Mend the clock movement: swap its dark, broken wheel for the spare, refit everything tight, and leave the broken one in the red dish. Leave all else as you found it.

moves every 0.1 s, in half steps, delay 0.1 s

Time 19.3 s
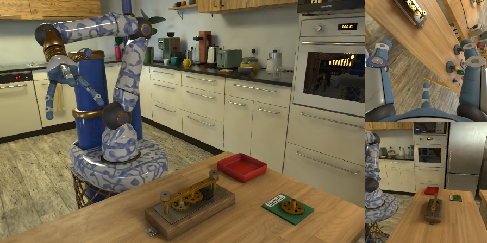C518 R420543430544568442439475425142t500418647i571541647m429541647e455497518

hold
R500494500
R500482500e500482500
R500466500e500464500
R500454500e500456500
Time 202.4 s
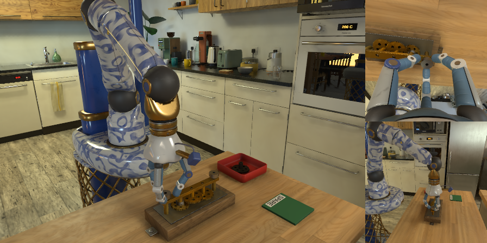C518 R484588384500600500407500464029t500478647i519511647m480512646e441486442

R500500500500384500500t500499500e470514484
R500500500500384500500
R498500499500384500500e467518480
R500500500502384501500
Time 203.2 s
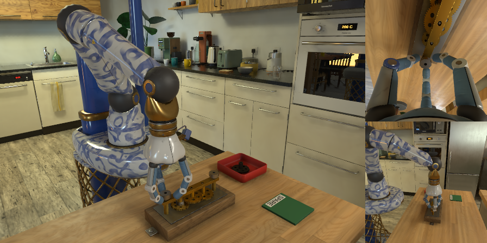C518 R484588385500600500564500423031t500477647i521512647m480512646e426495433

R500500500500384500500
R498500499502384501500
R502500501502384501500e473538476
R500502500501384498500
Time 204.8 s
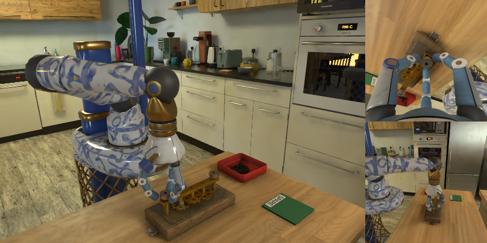C518 R484588385500600500432500573031t500477647i521512647m480512646e410522419

R500500500500500500500
hold
Rt500503500i497498500m502499500
R500500500500502500500t500505500i495497500m504497500
Rt500505500
R500500500500502500500t500505500i495497500m504497500
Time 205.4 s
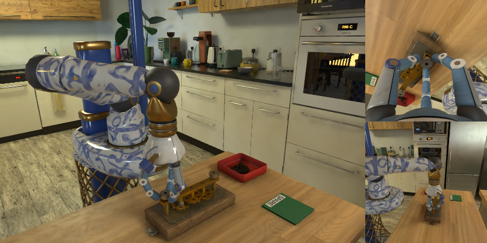C518 R484588384500600500432500574025t500480647i518510647m482511646e410522419

R500500500500504500500t500501500i499500500m504498500
Rm504498500
R500500500500510500500t500504498i494497497m503498498
R500500500500552500500t500508497i490494495m507496496
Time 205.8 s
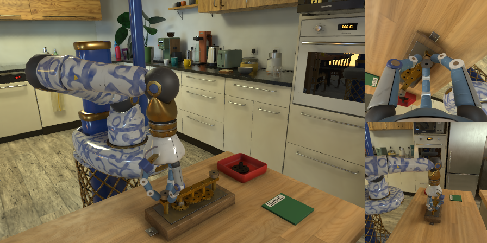C518 R484588384500600500436500577022t500481647i517510647m485509647e410522419

R500500500500594500500e505476511
R499498502500612500500i490495495m507495496
R499498502500616500500t500509496i489495495m508495496e510466514
R500498500499616502500i488494494m509494495
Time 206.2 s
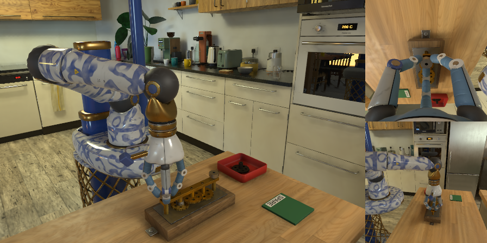C518 R484588384500600500498500600020t500482647i517509647m485509646e411517421

R500498500499616502500t500510495i488494494e516464516
R501498503500618500500
R501498503500616500500t500510496e518466517
R502498501500616500500
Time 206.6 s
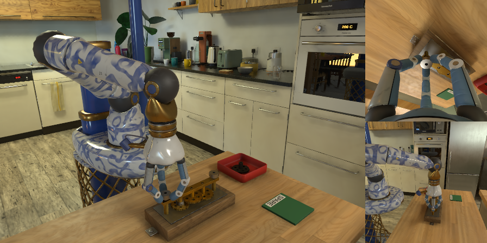C518 R484588384500600500583500555020t500482647i516508646m485508646e416507425

R502498501500616500500
R502498501500616500500e523466520
R502498501500616500500
R502498501500616500500e527470521
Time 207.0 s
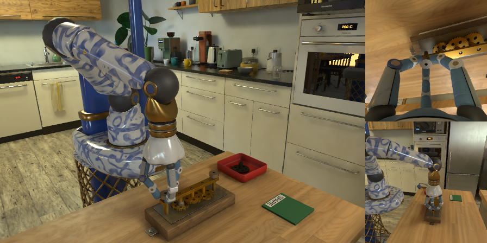C518 R484588384500600500595500470020t500482647i516508646m485508646e421499430

R503496499500616500500
R503496499500616500500e530472520
R503498499497616501500
R503498499497616501500i489495495e530474520
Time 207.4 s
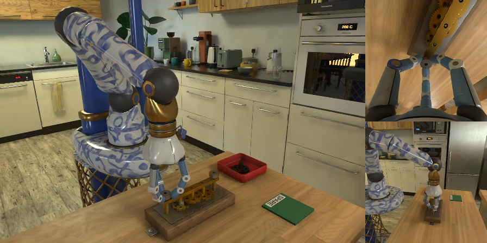C518 R484588385500600500537500407020t500482647i516508646m484508646e428493434

R503496499500616500500
R503496499500616500500
R503498499498616499500i490494495m511494494e529482518
R503498499498616499500
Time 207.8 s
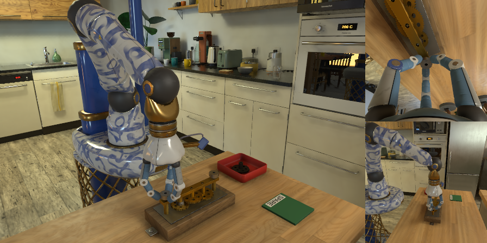C518 R484589385500600500451500413020t500483647i515509646m484509646e435489438

R501496498500618500500
R501496498500618500500e528490516
R501498498499616502500
R500498500499614502500
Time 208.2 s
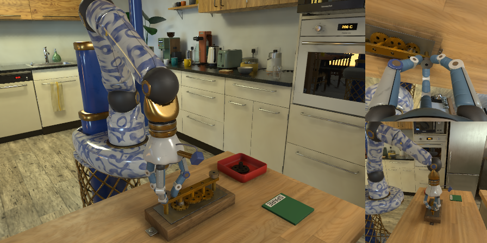C518 R484589384500600500401500483020t500483647i516509647m484509646e441487441

R502496501500608500500e521490512
R500496500500568500500
hold
Rt500508496i490495495m509493495
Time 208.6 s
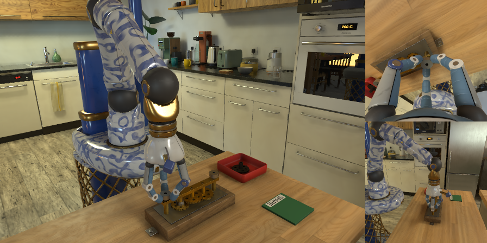C518 R484589384500600500406500535020t500483647i516509647m485510646e444485443

Rt500506497i492496496m507494496
R500496500500500500500
hold
Rt500503498i496498498m504497498
R500498500500498500500t500501500i499500500m501500500
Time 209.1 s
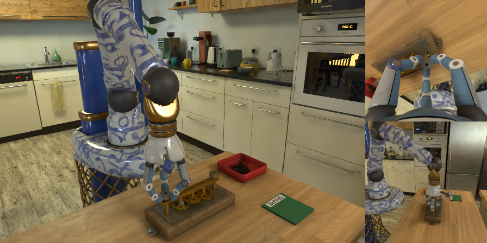C518 R484588384500600500406500535020t500483647i516510647m484510646e444485443

Rt500499500i501500500m499500500
R500498500500498500500t500498500i501501500m499501500
R500498500500470500500t500498500i502501500m498501500
R500498500500424500500t500497500i502501500m498501500
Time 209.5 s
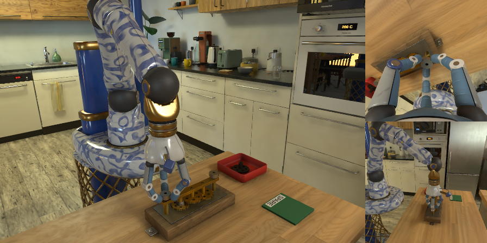C518 R484588384500600500405500530024t500481647i518511647m483511647e444485443

R499500502500394500500t500497500i503501500m497502500e473508489
R499502502500386500500
R500500500500384500500t500498500
R500500500500384500500m500499500e468512483
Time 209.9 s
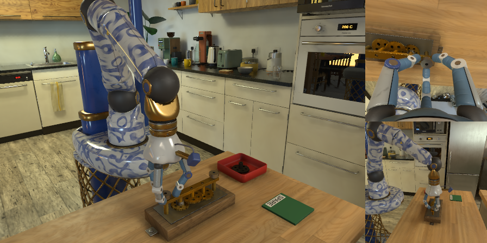C518 R484588385500600500411500454030t500478647i520512647m480512647e439487440

R500500500500384500500m500499500
R498500499501384498500
R500500500503384499500e467520480
R500500500500384500500
